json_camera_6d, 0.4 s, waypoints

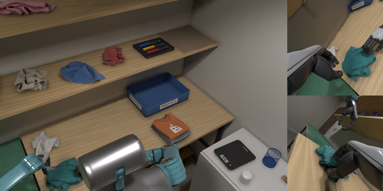R -335 436 1417, -60 62 51, -80 -44 -40, 38, tips 15 20 124, 21 73 125, 4 73 126. L -474 362 1271, -5 76 65, 17 65 -74, 23, tips 15 -28 124, 21 -66 125, 4 -66 125. Base. Camera 1311, 4 -76 -65
{"right": {"position": [-0.335, 0.436, 1.417], "rotation": [0.028, 0.648, -0.761, -0.801, -0.440, -0.405], "gripper": 0.038, "thumb": [0.015, 0.020, 0.124], "index": [0.021, 0.073, 0.125], "middle": [0.004, 0.073, 0.126]}, "left": {"position": [-0.474, 0.362, 1.271], "rotation": [0.984, -0.077, 0.158, 0.170, 0.648, -0.743], "gripper": 0.023, "thumb": [0.015, -0.028, 0.124], "index": [0.021, -0.066, 0.125], "middle": [0.004, -0.066, 0.125]}, "base": [0.000, 0.000, 0.000]}

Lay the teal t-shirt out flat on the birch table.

{"right": {"position": [-0.344, 0.443, 1.424], "rotation": [0.027, 0.649, -0.760, -0.802, -0.440, -0.404], "gripper": 0.038, "thumb": [0.015, 0.020, 0.124], "index": [0.021, 0.074, 0.125], "middle": [0.004, 0.073, 0.126]}, "left": {"position": [-0.474, 0.362, 1.271], "rotation": [0.985, -0.077, 0.157, 0.169, 0.648, -0.743], "gripper": 0.024, "thumb": [0.016, -0.028, 0.124], "index": [0.021, -0.066, 0.125], "middle": [0.004, -0.066, 0.125]}, "base": [0.000, 0.000, 0.000]}
